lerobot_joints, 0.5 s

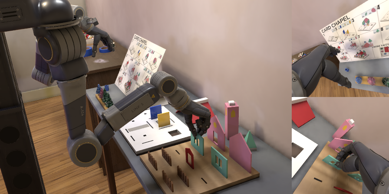R joints 62 9 -62 109 7 -76 2, 464 -217 70, 0 0 -100, 100 1 0, 0, tips 15 41 124, 24 56 125, 6 56 125, -10 40 64, -21 39 58. L joints 99 39 -49 120 42 -101 3, 331 470 224, 0 0 -100, -91 -43 0, 96, tips 15 12 123, 21 -106 124, 4 -106 125, -13 -107 122, -28 -104 102. Torso joints 617. Base. Camera -2 -1113 635, 29 88 -39, 93 -35 -9
{"right_j1.pos": 62.3, "right_j2.pos": 8.8, "right_j3.pos": -62.2, "right_j4.pos": 108.8, "right_j5.pos": 7.0, "right_j6.pos": -75.9, "right_j7.pos": 2.4, "right_grip.pos": 0, "right_thumb_x.pos": 14.8, "right_thumb_y.pos": 40.8, "right_thumb_z.pos": 124.5, "right_index_x.pos": 24.0, "right_index_y.pos": 56.0, "right_index_z.pos": 124.9, "right_middle_x.pos": 5.9, "right_middle_y.pos": 55.7, "right_middle_z.pos": 125.3, "right_ring_x.pos": -9.8, "right_ring_y.pos": 40.1, "right_ring_z.pos": 63.7, "right_little_x.pos": -21.0, "right_little_y.pos": 38.9, "right_little_z.pos": 57.7, "left_j1.pos": 98.8, "left_j2.pos": 38.6, "left_j3.pos": -49.3, "left_j4.pos": 120.2, "left_j5.pos": 41.6, "left_j6.pos": -101.3, "left_j7.pos": 3.4, "left_grip.pos": 100, "left_thumb_x.pos": 15.1, "left_thumb_y.pos": 12.0, "left_thumb_z.pos": 123.1, "left_index_x.pos": 21.1, "left_index_y.pos": -105.7, "left_index_z.pos": 124.2, "left_middle_x.pos": 4.0, "left_middle_y.pos": -106.2, "left_middle_z.pos": 125.3, "left_ring_x.pos": -12.5, "left_ring_y.pos": -106.9, "left_ring_z.pos": 121.5, "left_little_x.pos": -28.1, "left_little_y.pos": -104.4, "left_little_z.pos": 102.2, "t1.pos": 617.0, "forward.pos": 0.0, "left.pos": 0.0, "turn_left.pos": 0.0}

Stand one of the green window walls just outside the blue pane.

{"right_j1.pos": 61.9, "right_j2.pos": 9.6, "right_j3.pos": -61.9, "right_j4.pos": 109.6, "right_j5.pos": 7.5, "right_j6.pos": -77.0, "right_j7.pos": 2.9, "right_grip.pos": 0, "right_thumb_x.pos": 15.7, "right_thumb_y.pos": 48.8, "right_thumb_z.pos": 121.6, "right_index_x.pos": 23.0, "right_index_y.pos": 51.9, "right_index_z.pos": 124.1, "right_middle_x.pos": 5.9, "right_middle_y.pos": 50.7, "right_middle_z.pos": 123.3, "right_ring_x.pos": -9.7, "right_ring_y.pos": 40.0, "right_ring_z.pos": 58.9, "right_little_x.pos": -20.6, "right_little_y.pos": 39.4, "right_little_z.pos": 53.4, "left_j1.pos": 98.8, "left_j2.pos": 38.6, "left_j3.pos": -49.3, "left_j4.pos": 120.2, "left_j5.pos": 41.6, "left_j6.pos": -101.3, "left_j7.pos": 3.4, "left_grip.pos": 100, "left_thumb_x.pos": 15.1, "left_thumb_y.pos": 12.0, "left_thumb_z.pos": 123.1, "left_index_x.pos": 21.1, "left_index_y.pos": -105.7, "left_index_z.pos": 124.2, "left_middle_x.pos": 4.0, "left_middle_y.pos": -106.2, "left_middle_z.pos": 125.3, "left_ring_x.pos": -12.5, "left_ring_y.pos": -106.9, "left_ring_z.pos": 121.5, "left_little_x.pos": -28.1, "left_little_y.pos": -104.4, "left_little_z.pos": 102.2, "t1.pos": 617.1, "forward.pos": -0.1, "left.pos": 0.0, "turn_left.pos": 0.0}
